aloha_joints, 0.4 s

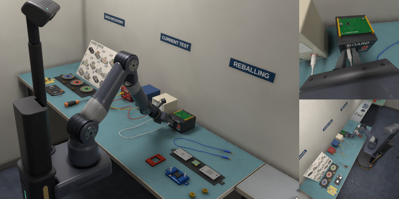R joints -7 51 96 -141 22 -46, 651 24 52, 78 -14 -62, 3 -96 27, 21. Torso joints 529. Base. Camera -516 -1078 1018, 59 66 -46, 76 -64 6
[-0.131, 0.882, 1.682, -2.452, 0.391, -0.799, 0.19, 0.529, 0.000, 0.000, 0.000]

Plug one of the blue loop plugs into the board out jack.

[-0.125, 0.748, 1.816, -2.444, 0.391, -0.804, 0.31, 0.529, 0.000, 0.000, 0.000]
